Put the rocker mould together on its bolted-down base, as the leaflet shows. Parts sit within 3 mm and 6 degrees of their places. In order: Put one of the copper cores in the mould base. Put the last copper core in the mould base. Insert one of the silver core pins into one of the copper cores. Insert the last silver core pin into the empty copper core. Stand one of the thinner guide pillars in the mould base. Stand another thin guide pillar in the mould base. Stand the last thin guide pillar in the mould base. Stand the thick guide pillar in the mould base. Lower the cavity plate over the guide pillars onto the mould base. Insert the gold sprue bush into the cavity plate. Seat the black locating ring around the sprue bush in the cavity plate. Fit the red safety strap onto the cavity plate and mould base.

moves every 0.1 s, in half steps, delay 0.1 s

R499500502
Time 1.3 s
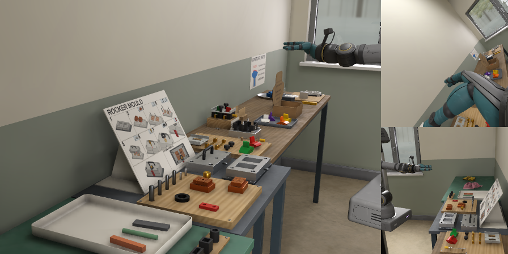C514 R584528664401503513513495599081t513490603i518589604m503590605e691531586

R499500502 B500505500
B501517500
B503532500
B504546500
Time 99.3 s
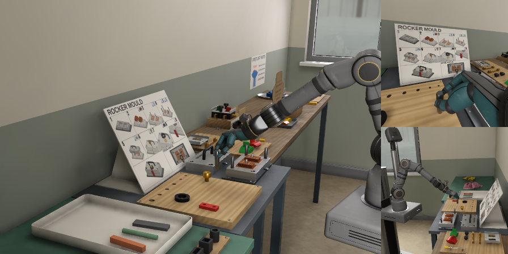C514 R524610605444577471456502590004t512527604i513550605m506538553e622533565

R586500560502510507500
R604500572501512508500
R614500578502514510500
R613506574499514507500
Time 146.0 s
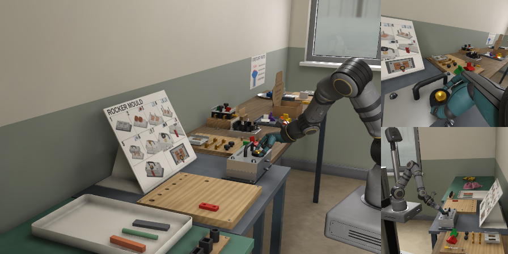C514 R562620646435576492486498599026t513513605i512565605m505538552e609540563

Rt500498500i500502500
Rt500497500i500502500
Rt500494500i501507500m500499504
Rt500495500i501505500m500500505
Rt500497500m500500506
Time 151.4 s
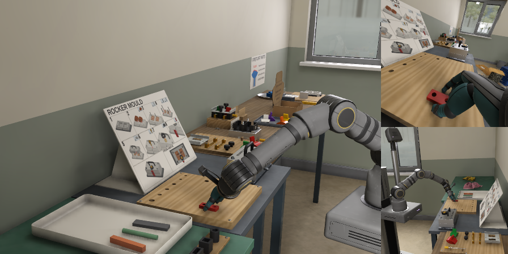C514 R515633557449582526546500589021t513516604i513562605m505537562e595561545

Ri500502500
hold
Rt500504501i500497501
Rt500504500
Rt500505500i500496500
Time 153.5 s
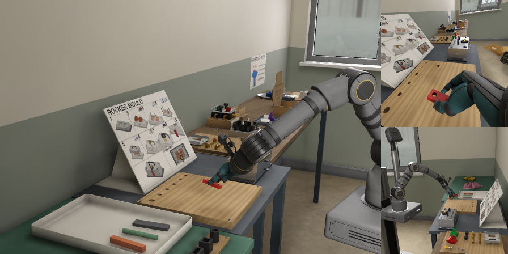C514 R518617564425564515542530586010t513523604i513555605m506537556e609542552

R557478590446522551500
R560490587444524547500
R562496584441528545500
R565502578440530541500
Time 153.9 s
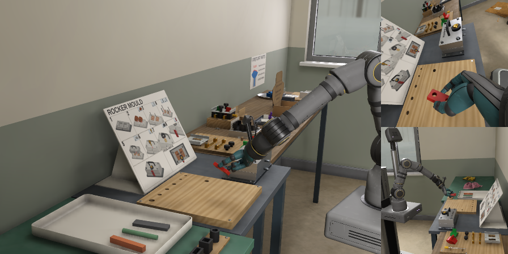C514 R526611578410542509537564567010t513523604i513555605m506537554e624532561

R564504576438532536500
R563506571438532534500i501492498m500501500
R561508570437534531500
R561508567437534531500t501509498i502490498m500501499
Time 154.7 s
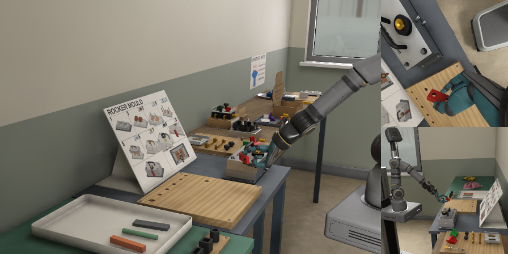C514 R546612602405515526515599496011t513523604i513555605m506538553e643528570

R556506563435538521500t501514496i501486495
R556504563435538521500t501515495i502484494
R558502562434538520500i503485495
R559502560434536520500
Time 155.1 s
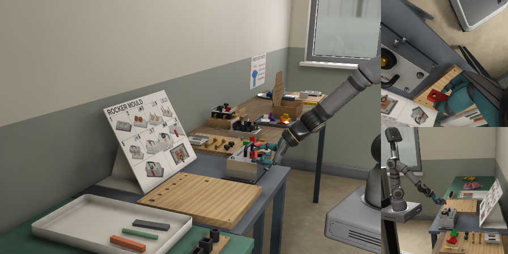C514 R556613613410515540497591459010t513523604i513554605m506538553e647528572

R560504559432536518500
R559506558432534516500
R560510556430532514500
R557516556430530512500e435508524
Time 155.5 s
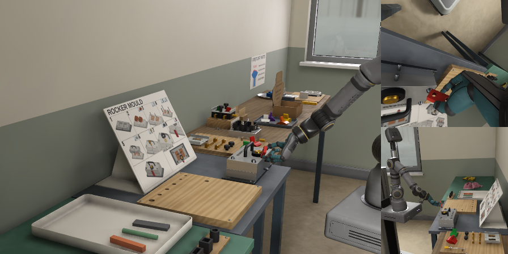C514 R565613623417524551477568431010t513523604i514554605m506538553e646528574

R556522555428526510500e415516538
R547532553427522506500e397530557
R537542549425516505500t501510497i500490497e387548575
R525554545431510502500t501506499i500494499
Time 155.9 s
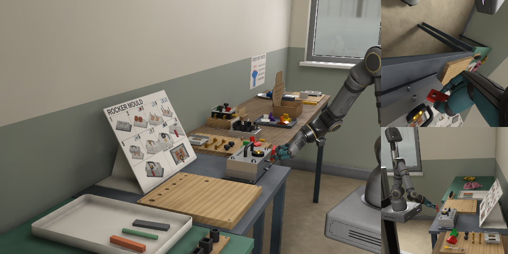C514 R575617632424540551462535414010t513523604i514554605m506538553e634530579

R512564536440504499500
R500560528457500498500
R487546518i501493498
R484528513
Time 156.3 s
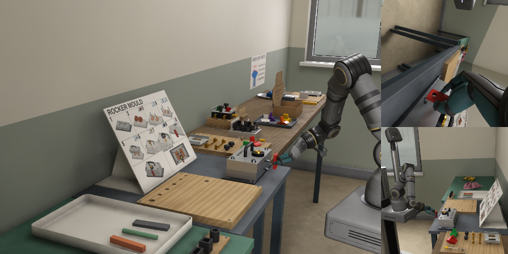C514 R578627638426556536458504409011t514523604i513555606m506538553e618540592

hold
hold
hold
hold
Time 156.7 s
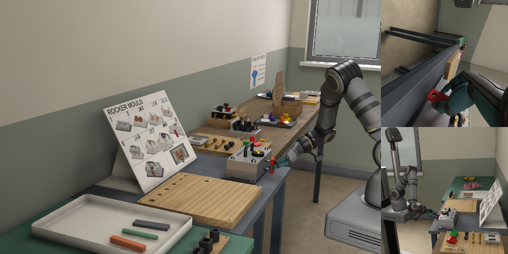C514 R576631639426558534459500409011t514522604i513555605m506538553e615544595

R497500503502500501500
R495500503503500503500
R492500506
R490498505
R488498505
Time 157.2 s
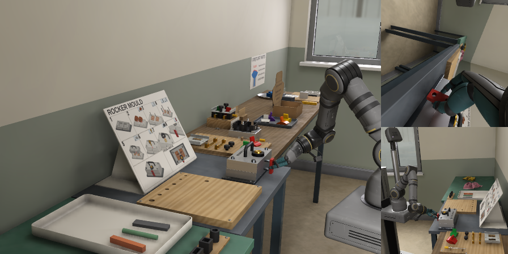C514 R575631640425556535458501409011t514522604i513555605m506538553e614544596

R486498507
R482500509
R478500510
R479500509
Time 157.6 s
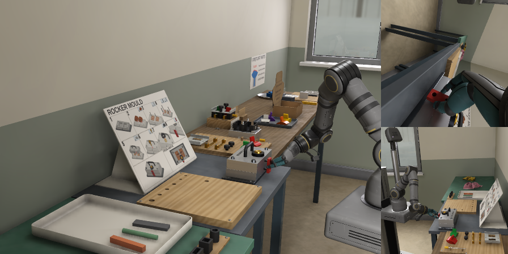C514 R572631641425556535459501409011t514522604i513555605m506538553e614545596

R486498507
R493498505
hold
R499500502
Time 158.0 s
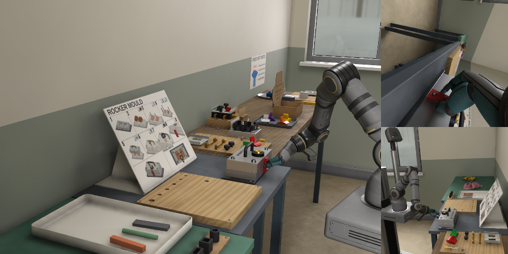C514 R570631642425556535459501409011t514522604i513555605m506538553e613545596

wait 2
Rt500504499i500497499
Rt500501500i500501500
Rt500499500
Rt500498500i500502500
Rt500497500i500502500
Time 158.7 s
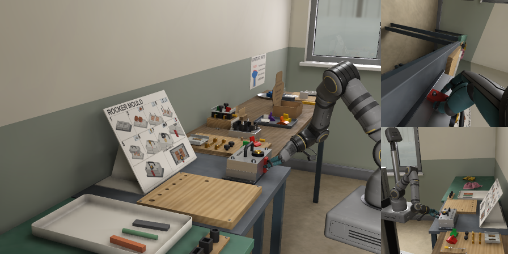C514 R570631642425556535459501409013t514521605i513556605m506538553e613545596

Rt500497500i500503500
Rt500491500i500510500m500499504
Rt499488500i500514500m500500505
Ri500514500m500500505
Rt499496500i500510500m500500505
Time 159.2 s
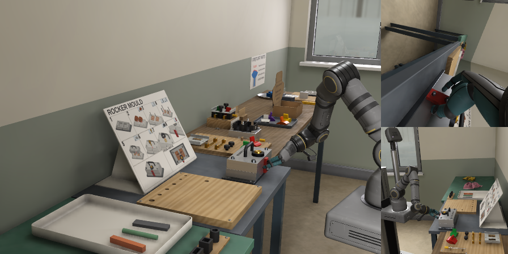C514 R570631642425556535459501409027t513512605i513566605m506537556e613545596

Ri500504500m500500504
Rt499501500i499498500m500499504
Rt500506500i500495500
Rt500516498i501486499m500500499
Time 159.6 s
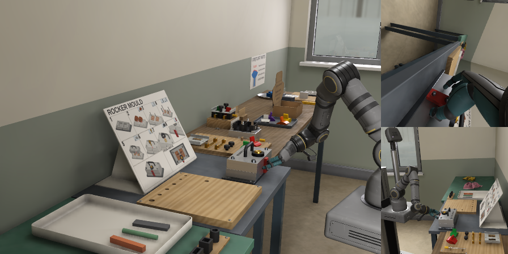C514 R570631642425556535458501409032t513510605i513572605m506537561e613545596

Rt501526494i502477496m500500497
Rt501523494i502476495
R507494498t499490501i499506501m499500502
R519486490t499484502i499513502
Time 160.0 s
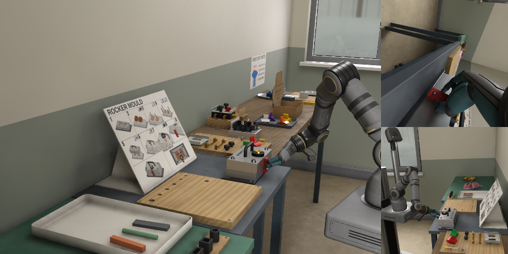C514 R570631642425556535458501409009t513524603i514556604m506537559e613545596

R535474483t499482501i499515501
R552464476t500491500i500507500m500500501
R556460474t500499500i500501500
R551464477i500498500
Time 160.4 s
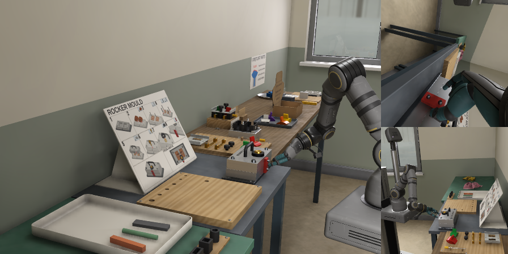C514 R576627639425556535458501409032t512508604i513569605m505537562e616542594

R537458484t500503500i500498500
R523444491
R514424496t500501500
R508412496
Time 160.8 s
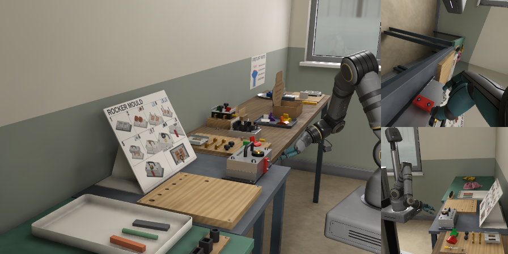C514 R582619636425556535458501409028t513511604i513567605m505537562e623536589

R504414498
R501430498
R502452501
hold
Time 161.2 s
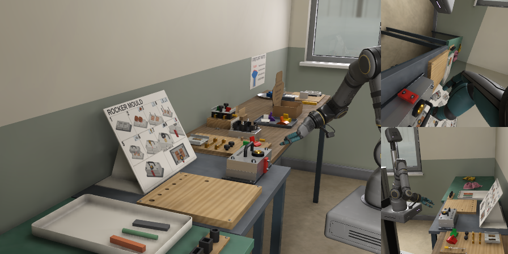C514 R583606636425556535458501409028t513511604i513567605m505537562e633531582

hold
hold
hold
hold
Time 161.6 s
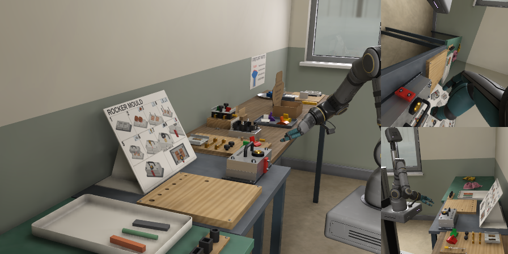C514 R583604636425556535458501409028t513511604i513567605m505537562e636530581

R499500502
hold
hold
hold
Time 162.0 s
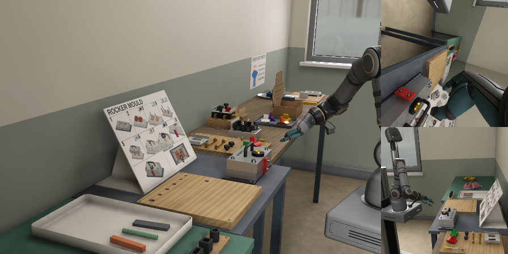C514 R583604636425556535458501409028t513511604i513567605m505537562e635530581

hold
hold
hold
hold
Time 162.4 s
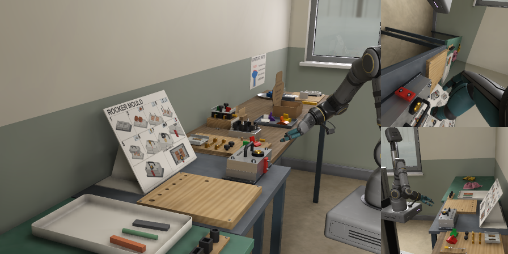C514 R583604636425556535458501409028t513511604i513567605m505537562e635530581

done
